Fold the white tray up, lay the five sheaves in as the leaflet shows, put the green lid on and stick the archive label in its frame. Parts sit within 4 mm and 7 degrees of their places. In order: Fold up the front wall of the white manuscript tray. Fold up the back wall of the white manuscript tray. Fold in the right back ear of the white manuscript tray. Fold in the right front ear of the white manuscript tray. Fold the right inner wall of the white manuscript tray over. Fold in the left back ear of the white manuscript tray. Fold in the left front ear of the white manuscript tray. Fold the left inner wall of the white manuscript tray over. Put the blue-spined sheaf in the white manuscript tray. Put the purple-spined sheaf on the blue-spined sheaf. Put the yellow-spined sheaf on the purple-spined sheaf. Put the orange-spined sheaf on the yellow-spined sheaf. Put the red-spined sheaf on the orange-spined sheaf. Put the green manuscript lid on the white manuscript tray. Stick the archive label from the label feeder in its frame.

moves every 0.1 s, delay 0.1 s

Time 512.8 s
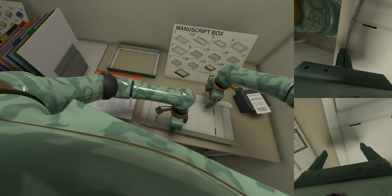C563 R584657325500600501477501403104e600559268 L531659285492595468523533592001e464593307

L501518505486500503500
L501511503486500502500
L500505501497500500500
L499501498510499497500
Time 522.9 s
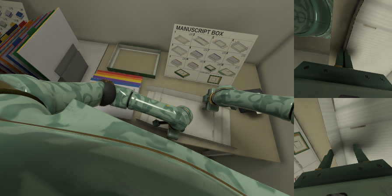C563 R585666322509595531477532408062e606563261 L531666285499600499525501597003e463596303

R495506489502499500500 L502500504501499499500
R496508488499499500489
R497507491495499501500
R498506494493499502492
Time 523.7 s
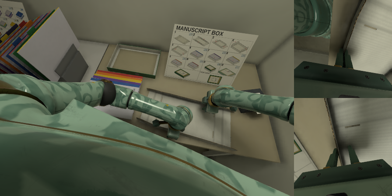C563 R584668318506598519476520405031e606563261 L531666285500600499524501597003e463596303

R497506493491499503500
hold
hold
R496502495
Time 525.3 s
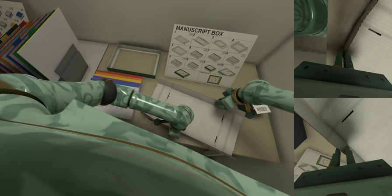C563 R597651317491596528415508447019e620554248 L533665287502600502526497597005e463596303

R532496506509531508500
R526501504508528507500
R516502502505517504500
R506501501502507502500
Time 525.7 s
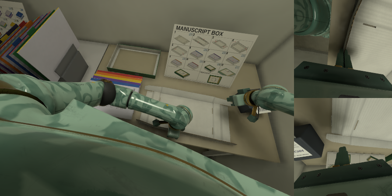C563 R610650319496591542401502487000e624555240 L531666286501600500524500597001e462596303

hold
hold
R497494500498493498500 L500500500500500500500
R493489501496485496500
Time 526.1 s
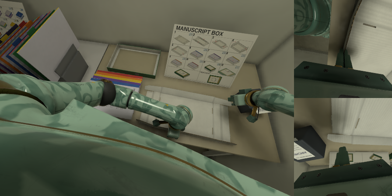C563 R610650319496591542401501489000e624556239 L531666286501600500524500597001e462596303

R487487503494479494500
R482490503492476494500
R479493505492475493500
R477498506492474493540
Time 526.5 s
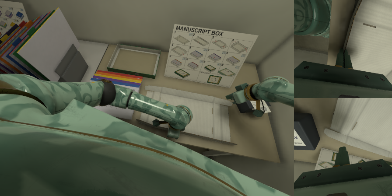C563 R605645320492595532409506458000e623552244 L531666286501600500524500597001e462596303

R476502506492474493540
R475506506493475494540
R476511506493476494540
R478514506493476493540
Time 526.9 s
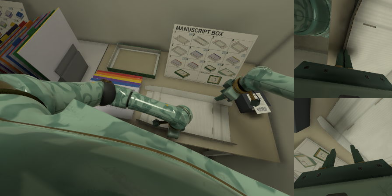C563 R594647323491598518432507427061e617553253 L531666286501600500524500597001e462596303

R480517506492475493527
R483519504492475493500
R488519503494478494500e473512518
R493516501496483495500
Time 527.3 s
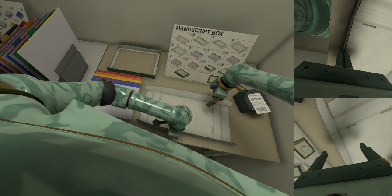C563 R587654326497600504464503407103e605559263 L532666286501600500524500597001e462596303

R497510500498490497500
hold
R500500500500500499500
hold
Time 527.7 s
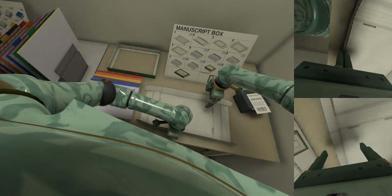C563 R585658326500600501476501403103e599562267 L531666286501600500524500597001e462596303

hold
hold
R499516501
R498531502500499500500
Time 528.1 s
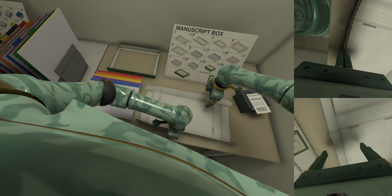C563 R585658326501600501476501403103e599562267 L531666286501600500524500597001e462596303

R497532500
R499522500
R500511500
hold
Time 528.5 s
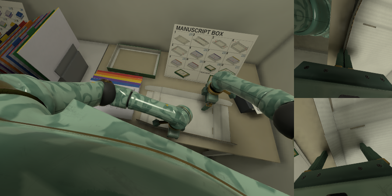C563 R585670327500600500477500403103e590571268 L531666286501600500524500597001e462596303

R500502499
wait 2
R500502497
R499502495502500500491
R499500495504500499500 L500499500
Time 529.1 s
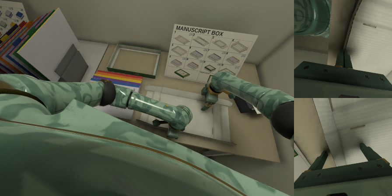C563 R585670326500600500477500403102e590572268 L531666285501600500524500597001e462596303

R500499496507500498494
R500498495510500498500
R500498494511500498493e522487492
R499498493511500497500
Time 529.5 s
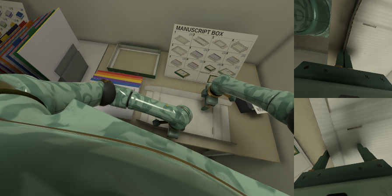C563 R584669325502600509477509403087e597568265 L532666286501600500523500597001e462596303

R500499493511500497490
R499500491511500498500
R498500491510500498489
R498502491508499498500
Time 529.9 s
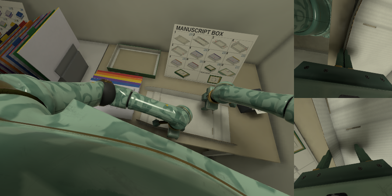C563 R584667323506597525477526406070e605564262 L531666285501600500524500597001e462596303

R498502492507499499491
R497503491504500500500
R498504493501500500492
R497505493497500501500
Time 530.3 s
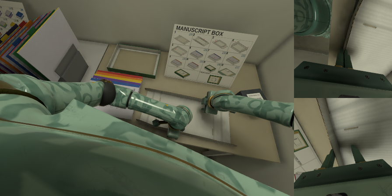C563 R584667320509593535478536409050e608565258 L531666285501600499524501597001e462596303

R498506494494500501492
R498507493488500503500
R499507494484499504494
R499507494483499504500
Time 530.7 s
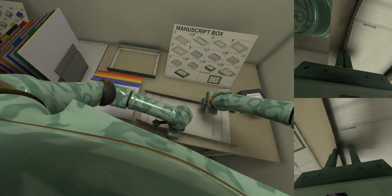C563 R583668319507596528477528407036e607564260 L531666285501600499524500597001e462596303

R498507494486500503500
R498507494491500502494
R498508494495500501500
hold
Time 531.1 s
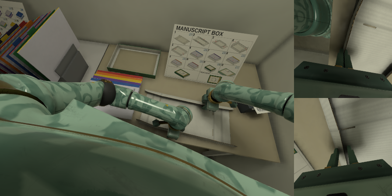C563 R583668319503599511476512404027e603564264 L531666285501600499525501597001e463597303

hold
hold
hold
hold
